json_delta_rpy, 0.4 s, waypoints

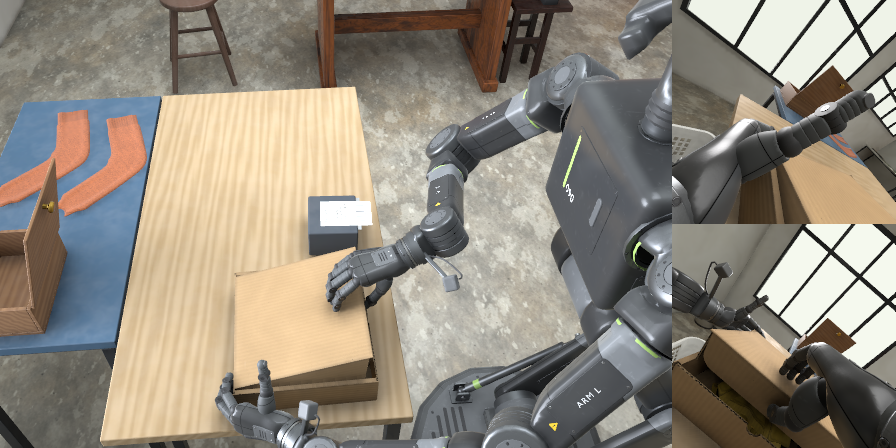R 435 -13 122, 43 9 -90, 88 21 44, 45, tips 16 18 125, 21 78 125, 4 78 125, -12 78 121, -28 80 109. L 632 94 63, 17 -97 -20, -99 -17 0, 44, tips 123 -19 41, 20 -78 126, 3 -78 124, -12 -78 122, -29 -103 103. Base. Camera 509 689 1088, -4 -69 -73, -100 7 0

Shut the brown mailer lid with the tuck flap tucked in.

{"right": {"position": {"x": -1.2, "y": 0.5, "z": -11.1}, "rotation": {"roll": -0.2, "pitch": -2.2, "yaw": 0.0}, "grip": 0.31, "thumb": {"thumb_x": 1.8, "thumb_y": 6.7, "thumb_z": -0.9}, "index": {"index_x": 0.0, "index_y": -0.9, "index_z": 0.0}, "middle": {"middle_x": 0.1, "middle_y": -0.3, "middle_z": 0.0}, "ring": {"ring_x": 0.0, "ring_y": -0.3, "ring_z": 0.0}, "little": {"little_x": 0.1, "little_y": -0.2, "little_z": 0.0}}, "left": {"position": {"x": -1.0, "y": -0.4, "z": -1.1}, "rotation": {"roll": -0.1, "pitch": 0.3, "yaw": -0.1}, "grip": 0.45, "thumb": {"thumb_x": 0.2, "thumb_y": 0.1, "thumb_z": 0.1}, "index": {"index_x": 1.9, "index_y": 2.3, "index_z": 0.0}, "middle": {"middle_x": 0.2, "middle_y": -0.2, "middle_z": 2.4}, "ring": {"ring_x": 0.6, "ring_y": 1.3, "ring_z": 0.0}, "little": {"little_x": 0.7, "little_y": -1.6, "little_z": -0.4}}, "base": {"forward": 0.1, "left": 0.1, "turn_left": 0.0}}
